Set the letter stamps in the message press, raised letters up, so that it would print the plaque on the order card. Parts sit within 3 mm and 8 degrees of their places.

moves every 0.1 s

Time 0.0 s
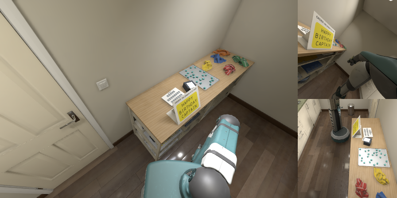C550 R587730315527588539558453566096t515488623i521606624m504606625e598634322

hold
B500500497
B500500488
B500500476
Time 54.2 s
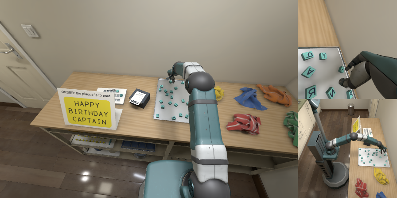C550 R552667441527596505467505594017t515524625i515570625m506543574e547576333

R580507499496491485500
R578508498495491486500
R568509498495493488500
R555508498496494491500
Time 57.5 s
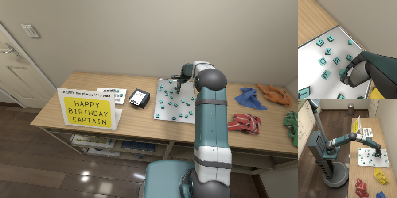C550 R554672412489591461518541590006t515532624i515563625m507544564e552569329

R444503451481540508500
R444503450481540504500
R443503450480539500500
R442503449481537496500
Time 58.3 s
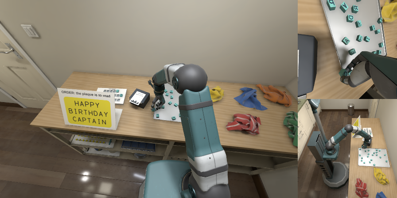C550 R505674370449576460581558505006t515532624i515563625m507545562e528560319

R455502461490520482500
R469505472494513486500
R485510486497507492500
R495515496498502497500
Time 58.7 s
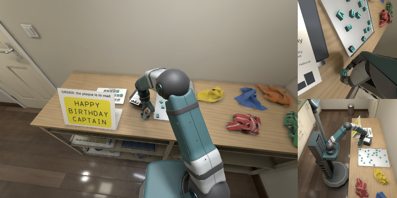C550 R491676357456582463590540482006t515532624i515563625m507545562e517562317

R501514500
R501510501t501507498i501492498
R501504500t500502499i500497499
Rt500499500i500501500
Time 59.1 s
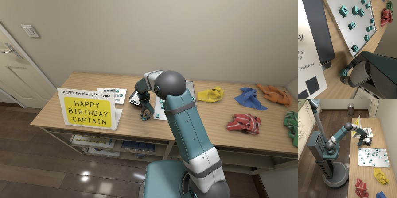C550 R491680357457582462590539482007t515532624i515563625m507545562e516565319

Rt500497500i500503500
Rt500496500i500504500
hold
Ri500503500
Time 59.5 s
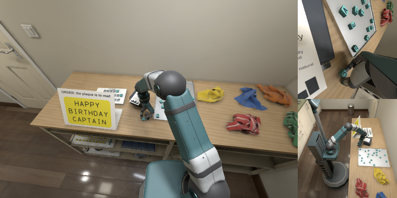C550 R491680357457582462590539482012t515528624i515566625m507545562e516565319

Ri500503500
hold
Ri500503500
Ri500503501
hold
Ri500503501
Rt500495500i500507501m500499503
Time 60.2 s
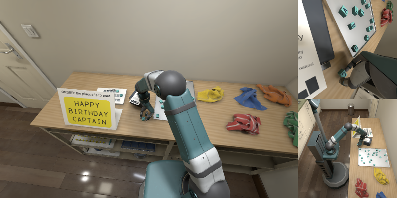C550 R491680357457582462590539482014t515527624i515567625m507545562e516565319

R500496500i500508500m500499507
R500491500i500509500m500499509
R501484500i500504500m500499507
R501481500501499501500i500498500m500500505
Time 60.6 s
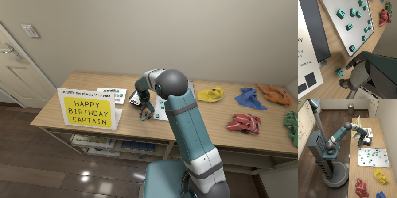C550 R491675357457582462590539482021t515523624i515575625m507543572e517563318

R500486500505494506500i500496500
R500494499510488511500
R501499499517480516500
R501500499524472519500
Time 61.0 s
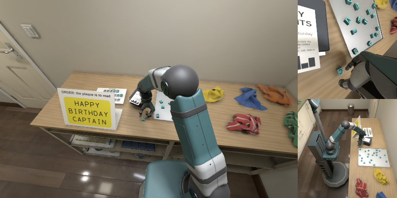C550 R491673357450580467583556509020t515522624i515572625m507544573e520555311

R500500498530467519500m499500501
R500500497533465515500
R500499498535465511500
R500499498537466507500
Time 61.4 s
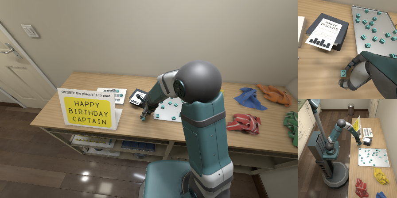C550 R490673357448583479550550571020t515522624i516572625m506544574e526544301

R499499497536468503500
R499500496534472500500
R499503497526481499500
R499506498515490499500
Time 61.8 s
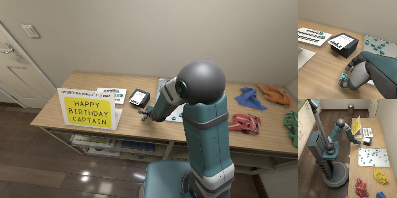C550 R490674357452588498521514597020t515522624i516572625m506544574e527543299

R499512500507496500500
R499517500t500504500i499495500
R500516500500500500500i500491500
R500510500i500495500
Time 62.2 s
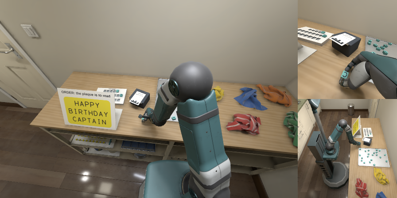C550 R490680357452588500518510598014t515526624i515566626m506543574e524547304

Rt500504500i500495500
Ri500497500
R500500500t500504500
R500499500t500501500i500497499
R500495500t501505499i501494498m500500498
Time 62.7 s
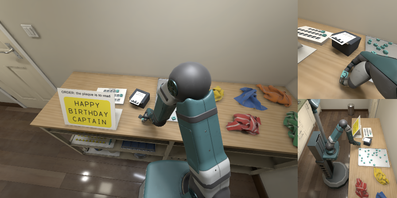C550 R490680357452588500519511598011t515528624i515564626m506544574e524548305

R500488500t501509498i501490497m501500497
R499480501t501510497
R496472504500499500500t501511497i501490497m500500497
R484467513499498499500m500500497
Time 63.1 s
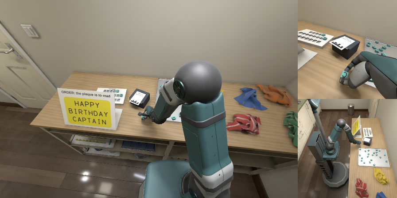C550 R489673357452588499518511598010t515529624i515563625m507544571e526543299

R471464525497497499500m500500497
R458464536496496499500m500500497
R449467543496495498500
R444477546496495498500m500500497
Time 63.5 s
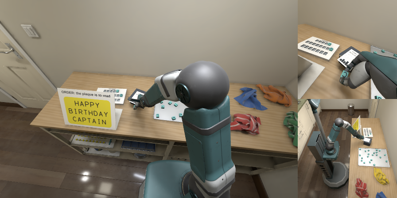C550 R474658371454589492513515598009t515529624i515563625m507544568e525542295

R444491547496495498500
R444507547496496498500m500500497
R446519546496497498500
R452529540496498498500
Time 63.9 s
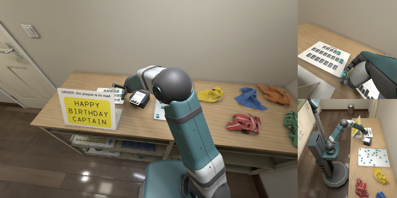C550 R451659389458589483508522597009t515529624i515563625m507544565e513556309

R461532533498498499500m500501498
R476526520499499500500
R490518509
R498511503
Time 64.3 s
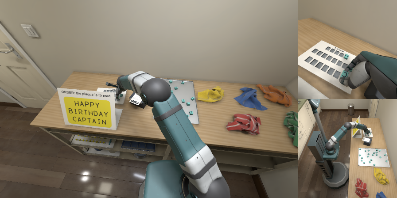C550 R440669398460589480506525597010t515529624i515563625m507545563e505572317

R500508501
hold
hold
hold
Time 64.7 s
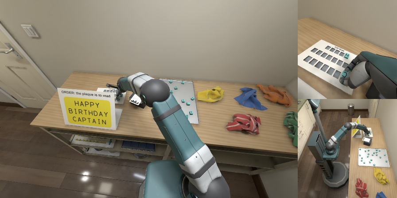C550 R439671399460589480506524597010t515529624i515563625m507545563e504573318

R501500500
hold
R501500500
R501500500
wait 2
R501502499504500502500
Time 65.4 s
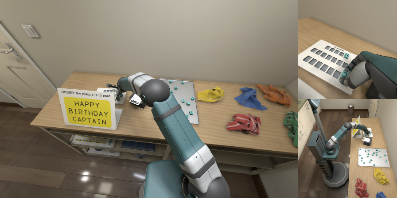C550 R440671399459589481506524597010t515529624i515563625m507545563e505573318

R501505499506500504500
R501508499505500503500
R500510500
R500509500
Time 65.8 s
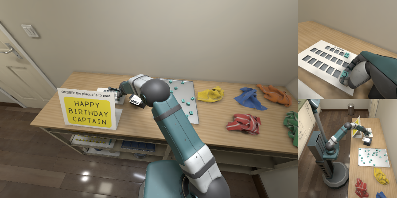C550 R440675399456589485505519598010t515529624i515563625m507545563e505572318

R500505500t500510497
R502502500
R504501501
R504501501502500501500
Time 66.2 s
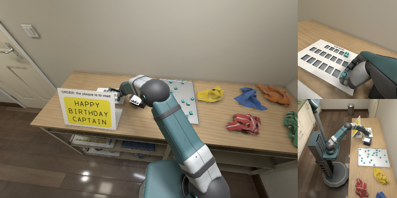C550 R441676399456589486505518598010t515528624i515563625m507545563e505573319

R503501500504501503500
R502501499506501504500
R502502498507501505500
R502503498507500505500
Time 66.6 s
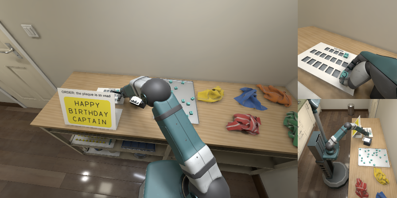C550 R441676399450587494505510599010t515528624i515563625m507545563e505572318

R502503499506500504500
R501503499504500503500
R500502499503500502500t499508498i501493498
Rt500503500i501498500
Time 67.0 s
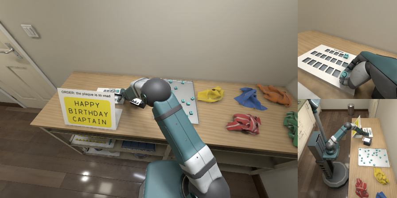C550 R441677399447585499505504600010t515528624i515563625m507545563e505571318

Rt500499500i500501500
Rt500497500i500503500
Rt500497500i500503500
hold
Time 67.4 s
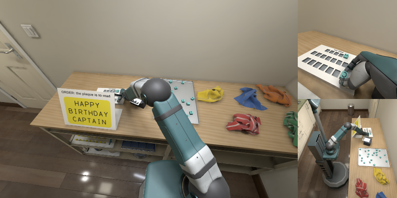C550 R441677399447585499505504600014t515525624i516564625m507545563e505571318

Ri499503500
Rt500501500
Ri499503500
Rt500501500i499503501
Ri499503501
R500500500i500504501
Ri500504501
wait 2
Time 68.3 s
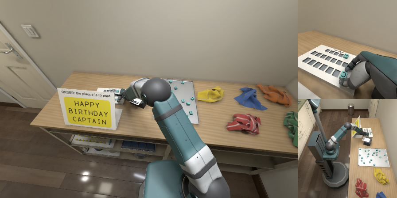C550 R441677399447585499505504600015t515525624i516567625m507545563e505571318

R500495500
R500490501i499502500
R500482503500501500500m500499503
R501479510t500499500m500499507
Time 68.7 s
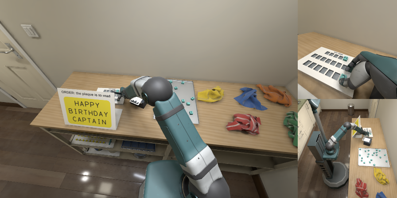C550 R441672399447585499505504600016t515525624i515569625m507544564e506569317

R504482530500503500500m500498507
R508487551500506500500m500500506
R516490566500508500500m500500505
R525488571500509500500m499501503
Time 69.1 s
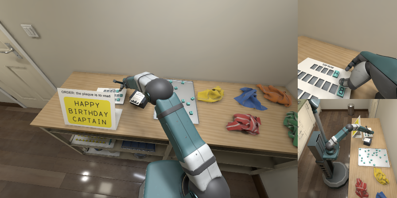C550 R445666421447585503513505599016t515525624i515569625m507543572e508575322

R535487565501509500500m499500502
R543487556501509500500m500500502
R552487543501509500500
R559487531501510500500
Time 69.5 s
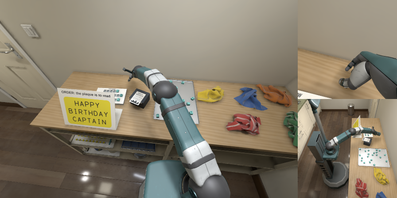C550 R463661442448585509526505596016t515525624i515569625m507543574e515586331

R568486518501510500500
R574487506501510500500
R577487495500511500500
R574490488500510500500
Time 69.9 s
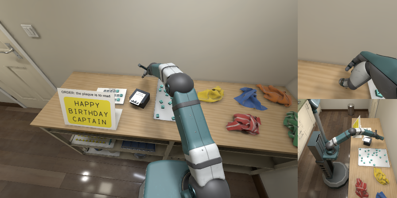C550 R493656444449584518540505592016t515525624i515569625m507543574e527576330

R558494489499507499500
R544499493499503497500
R544506500498500493500
R554511506497498490500
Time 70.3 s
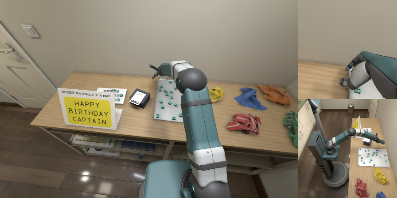C550 R514656442456588519544503590016t515525624i515569625m507543574e536569328

R565514509496497488500
R571515510496496487500
R574516510496496486500
R575516510495495487500
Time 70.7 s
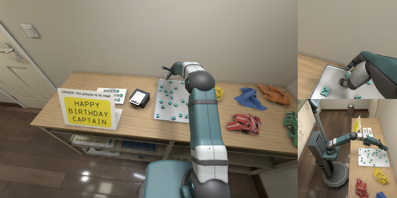C550 R543663446472595511539501592016t515525624i515569625m507543574e546575332

R575516511494495487500
R572516510494495489500
R562514508495496491500
R549512506496496493500
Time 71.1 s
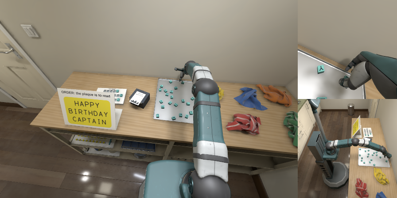C550 R570669449486599501533503594016t515525624i515569625m507543574e557588337

R529511503498497495500
R513511501
R504509500
R502507500
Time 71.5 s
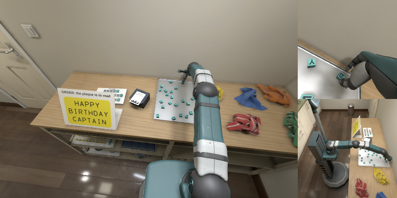C550 R575674450489599500531504595016t515525624i515569625m507543574e561595338

hold
R500501500
hold
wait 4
R499499500
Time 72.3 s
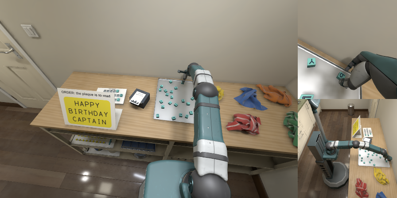C550 R575674450489599500531503595016t515525624i515569625m507543574e561595338

hold
hold
hold
R500503500
R500507500500501501500
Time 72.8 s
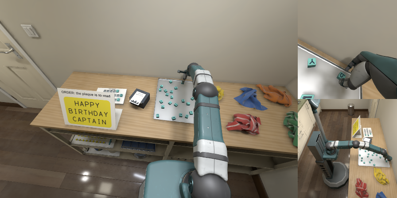C550 R575675450489599500531503595016t515525624i515569625m507543574e561595338

R500511499
R500512499t500504500i501495500
R500510500
R501506501t500504500i500495500
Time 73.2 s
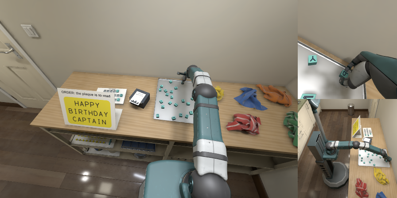C550 R575679450488599500532504595011t515528624i516565625m507543574e561598339

R501503501t500504500i500495500
R501501501t500504500i500495500
R500500501
R500499501t500501499
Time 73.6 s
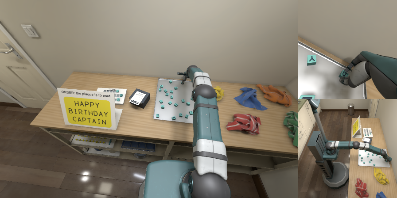C550 R575679450489599500532504595008t515530625i515562626m507543574e561599339

R500495500t500505499i501494498m500500498
R500489499t501509497i502490496m500500497
R500481497t501510497m500500497
R500477493500502502500t501511497i501491497m500500497
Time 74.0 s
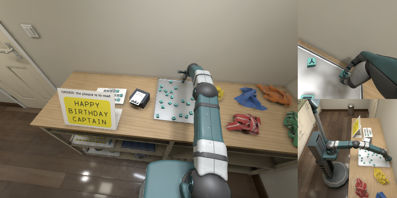C550 R575674450488599500533503594006t515531624i516561625m507543571e561596338

R499483475498509506500m500500497
R498493453497517511500m500500497
R494499434496524515500m500500497
R488502422495528518500
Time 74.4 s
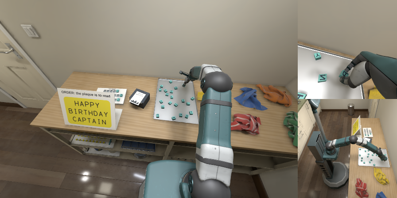C550 R573671429472596502554514583006t516531624i515561625m507544568e560574330

R482503420494530519500i502490497m500500497
R477503423494530518500
R471503428493529517500m500500497
R465503432492528517500
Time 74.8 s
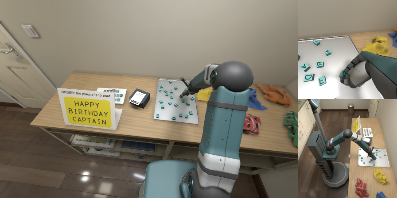C550 R562672399451586512577536553006t516531624i516561625m507544565e557555316

R458503438492526515500
R453503443492524514500m500501498
R447502449491521512500
R440502452490519511500
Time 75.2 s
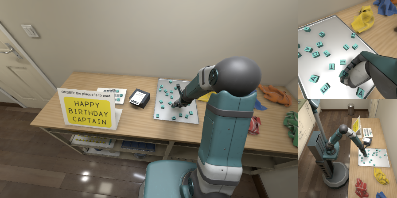C550 R542672376441578521581555521007t516531624i516561625m507544563e549545306

R434502458490516510500
R428503463490515508500
R423502469489512506500
R420502473490510504500
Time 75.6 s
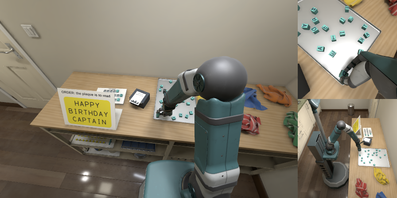C550 R513673361437575523576565497007t516531624i516561625m507545563e537542300

R429502480492507502500
R445504487494505501500
R467510494496503500500
R484515497
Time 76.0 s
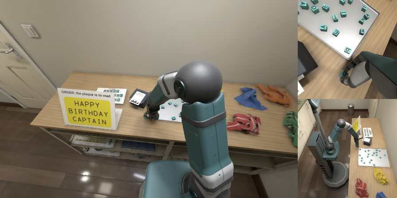C550 R495676357438576522575565487007t516531624i516561625m507545563e526544300

R495514499
R498509500t501507498i501492498
R499505500t500502499i500497499
Rt500499500i500501500
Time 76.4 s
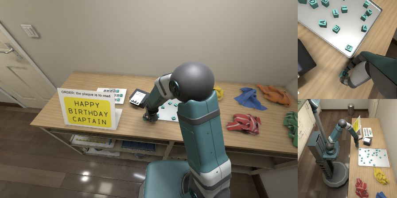C550 R494680356438576522575565487008t515530624i516562625m507545562e524547303

Rt500497500i500503500
Rt500497500i500504500
hold
Ri500502500m500500502
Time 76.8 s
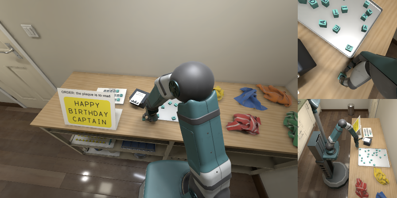C550 R494680356438575522575565487012t515527624i516565625m507545563e524547303

Ri500502500m500499504
hold
Ri500502500
hold
Ri499502500
hold
R500499500t500496501i499506501m500500502
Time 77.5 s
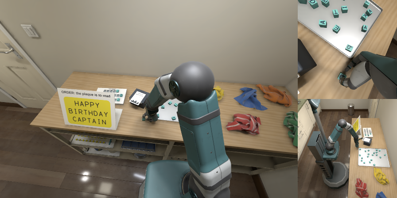C550 R494680357438575522575565487013t515527624i516566625m507544566e524547303

R500495500i499508501m499500505
R500490500i499508501
R500484500501498500500t500498500m500500505
R500482500502495500500i500499500m500500502
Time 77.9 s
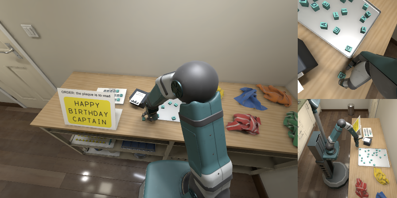C550 R494676357438575521575565488020t515523625i515574626m506543571e525545300

R500487501505485500500m500500502
R499495502509473499500m500500502
R498499503512462497500i500498500
R496499504515455495500
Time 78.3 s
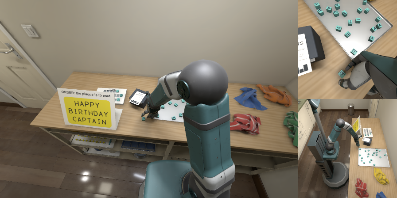C550 R493672357434575507574564522020t515523624i515572626m506543574e527543298

R496498504518452493500
R495497503519452491500
R494497502520452489500
R492497501520453487500
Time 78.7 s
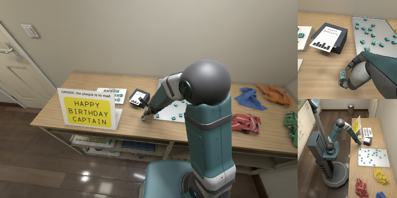C550 R492672357447584485544542579019t515523624i515572626m506543574e528542297

R493498500518459487500
R494499499515467489500
R496504499510480493500
R497508500505491497500
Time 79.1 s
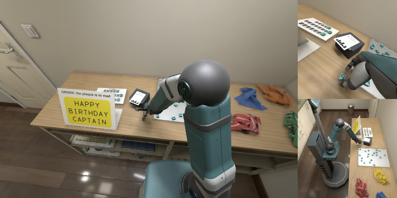C550 R491672357469594484506519598019t515523624i515572626m506543574e527542297

R499509500
R500507500
hold
R500501500
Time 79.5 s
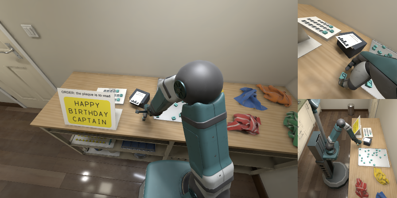C550 R490675357470594485504517598019t515523624i515572626m506543574e526544299

hold
hold
R500503500
R501507501
R501510501
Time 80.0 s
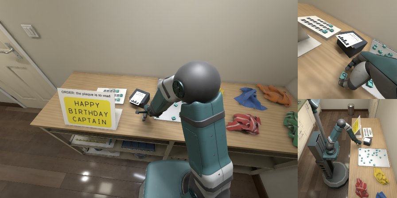C550 R490677358470594485504517598019t515523624i515572626m506543574e526545300

R501511500t500505500i500493500
R500510500
R500507500t500505500i500493500
R500503500t500505500i500495500
